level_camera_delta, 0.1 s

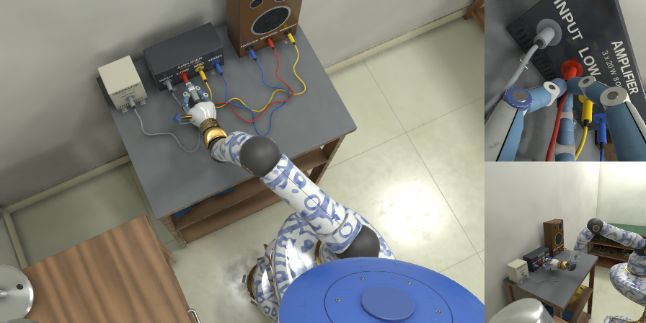R -158 1522 693, -42 21 88, 74 -49 47, 1, tips 0 -7 147, 8 5 147, -8 4 148. Base. Camera 1570, 0 96 29, 100 0 0

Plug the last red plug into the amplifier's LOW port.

R495499513501500501502t500514493i483490490m518490489 B500500500
